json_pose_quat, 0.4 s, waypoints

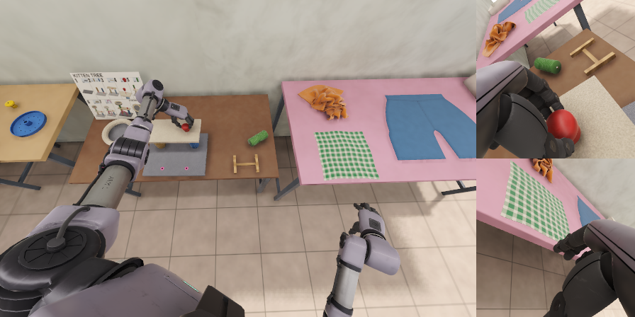R 469 -390 917, 16 -19 -97, 99 4 15, 96, tips 15 -12 123, 26 105 124, 5 106 125, -16 106 122, -40 102 103. L 519 516 912, -4 -5 -100, -50 87 -2, 32, tips 16 -23 124, 23 -71 125, 5 -69 125, -12 -43 55, -28 -40 51. Base. Head 28 67. Camera 212 27 1629, 35 19 -92, 47 -88 0
{"right": {"position": [0.469, -0.390, 0.917], "rotation": [0.124, 0.693, 0.710, -0.015], "gripper": 0.096, "thumb": [0.015, -0.012, 0.123], "index": [0.026, 0.105, 0.124], "middle": [0.005, 0.106, 0.125], "ring": [-0.016, 0.106, 0.122], "little": [-0.040, 0.102, 0.103]}, "left": {"position": [0.519, 0.516, 0.912], "rotation": [0.027, 0.256, -0.966, 0.017], "gripper": 0.032, "thumb": [0.016, -0.023, 0.124], "index": [0.023, -0.071, 0.125], "middle": [0.005, -0.069, 0.125], "ring": [-0.012, -0.043, 0.055], "little": [-0.028, -0.040, 0.051]}, "base": [0.000, 0.000, 0.000], "head": [0.490, 1.163]}

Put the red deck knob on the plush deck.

{"right": {"position": [0.469, -0.390, 0.918]}, "left": {"position": [0.519, 0.517, 0.915], "rotation": [0.027, 0.257, -0.966, 0.015], "gripper": 0.017, "thumb": [0.018, -0.052, 0.115], "index": [0.022, -0.054, 0.121], "middle": [0.005, -0.054, 0.120], "ring": [-0.012, -0.043, 0.056]}}
